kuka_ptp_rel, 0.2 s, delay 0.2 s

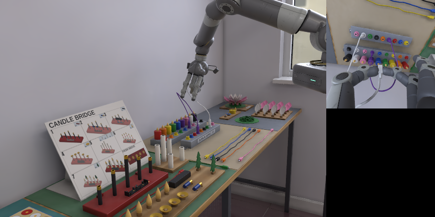R joints 17 63 -58 89 -90 -70 46, 468 -505 237, 17 -5 -98, 53 85 5, 5, tips 0 -16 157, 30 95 176, 0 13 159, -30 95 176. Torso joints 916. Base. Camera 798 1181 570, -9 -97 -23, -99 10 -4

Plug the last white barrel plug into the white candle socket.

PTP_REL {A1 7.95, A2 3.48, A3 2.43, A4 -8.46, A5 1.83, A6 -1.54, A7 -4.17}
GRIP(0.0)
